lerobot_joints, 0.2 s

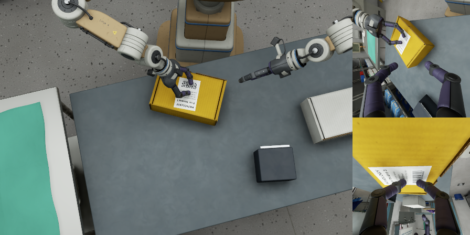R joints 85 32 -95 104 -49 -2 -10, 405 -62 94, 11 55 -83, -98 19 0, 21, tips 0 -19 146, 0 19 147. L joints 76 54 -71 116 -54 8 91, 394 128 187, 15 -72 -68, -41 58 -70, 60, tips 0 38 146, 0 -38 147. Torso joints 514. Base. Camera 807 -81 1280, -24 -2 -97, -6 100 0
{"right_j1.pos": 84.8, "right_j2.pos": 32.0, "right_j3.pos": -95.2, "right_j4.pos": 103.8, "right_j5.pos": -49.2, "right_j6.pos": -2.0, "right_j7.pos": -10.4, "right_grip.pos": 17, "right_thumb_x.pos": 0.0, "right_thumb_y.pos": -18.7, "right_thumb_z.pos": 145.8, "right_index_x.pos": 0.0, "right_index_y.pos": 18.9, "right_index_z.pos": 146.6, "left_j1.pos": 76.3, "left_j2.pos": 53.7, "left_j3.pos": -71.3, "left_j4.pos": 116.4, "left_j5.pos": -54.4, "left_j6.pos": 8.3, "left_j7.pos": 91.5, "left_grip.pos": 47, "left_thumb_x.pos": 0.0, "left_thumb_y.pos": 38.4, "left_thumb_z.pos": 146.5, "left_index_x.pos": 0.0, "left_index_y.pos": -37.8, "left_index_z.pos": 146.8, "t1.pos": 513.9, "forward.pos": 0.0, "left.pos": 0.0, "turn_left.pos": 0.0}

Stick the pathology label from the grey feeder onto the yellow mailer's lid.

{"right_j1.pos": 85.9, "right_j2.pos": 31.1, "right_j3.pos": -94.8, "right_j4.pos": 98.8, "right_j5.pos": -49.9, "right_j6.pos": 1.7, "right_j7.pos": -12.6, "right_grip.pos": 18, "right_thumb_x.pos": 0.0, "right_thumb_y.pos": -21.1, "right_thumb_z.pos": 146.4, "right_index_x.pos": 0.0, "right_index_y.pos": 19.3, "right_index_z.pos": 146.7, "left_j1.pos": 76.4, "left_j2.pos": 53.7, "left_j3.pos": -71.3, "left_j4.pos": 116.5, "left_j5.pos": -54.5, "left_j6.pos": 8.3, "left_j7.pos": 91.6, "left_grip.pos": 48, "left_thumb_x.pos": 0.0, "left_thumb_y.pos": 38.1, "left_thumb_z.pos": 146.4, "left_index_x.pos": 0.0, "left_index_y.pos": -37.3, "left_index_z.pos": 146.6, "t1.pos": 513.9, "forward.pos": 0.0, "left.pos": 0.0, "turn_left.pos": 0.0}
